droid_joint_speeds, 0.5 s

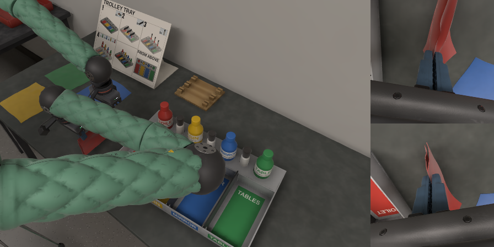R joints 67 32 -98 130 52 -89 96, 504 1 107, 17 1 -99, -7 100 0, 3. L joints 88 28 -114 111 79 -68 90, 642 9 105, -1 0 -100, -7 100 0, 2. Torso joints 795. Base. Camera 207 -701 922, 52 41 -75, 62 -79 0

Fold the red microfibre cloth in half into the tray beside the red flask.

[0.04, 0.33, -0.03, 0.07, -0.01, 0.16, -0.25, 0.96, -0.05, -0.26, 0.07, -0.23, 0.06, -0.02, 0.07, 0.96, 0.003, 0.000, 0.000, 0.000]
